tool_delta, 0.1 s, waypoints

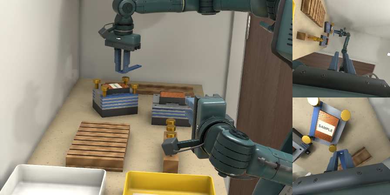R -61 432 1569, 0 100 4, -86 -2 51, 19. L 108 333 930, -23 -1 97, -1 -100 -1, 17. Base. Camera 553, 2 32 95, 100 -5 0

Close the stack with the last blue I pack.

R533448498501501532490 L500500500501500501500 B500500500
